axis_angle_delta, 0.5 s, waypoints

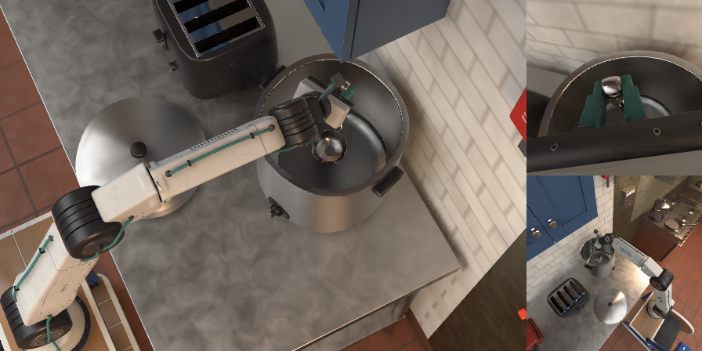R 1040 43 387, 73 33 -60, 43 -90 3, 20. Camera 552 -636 2069, 14 32 -94, 90 -44 -2

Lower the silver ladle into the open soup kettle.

position: 4.9 0.9 -5.0; rotation: 0.07 0.11 -0.99 1.1; gripper: 0.0
